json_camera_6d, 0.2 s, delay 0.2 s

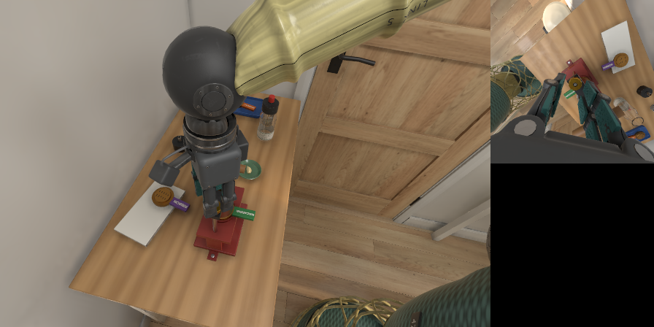R -55 55 423, -8 62 78, -41 -73 54, 35. Camera 628, 7 -62 -78
{"arm": {"position": [-0.055, 0.055, 0.423], "rotation": [-0.907, 0.282, -0.312, -0.414, -0.733, 0.540], "gripper": 0.035}}

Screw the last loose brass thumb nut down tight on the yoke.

{"arm": {"position": [-0.033, -0.021, 0.413], "rotation": [-0.575, 0.614, -0.541, -0.815, -0.487, 0.313], "gripper": 0.035}}
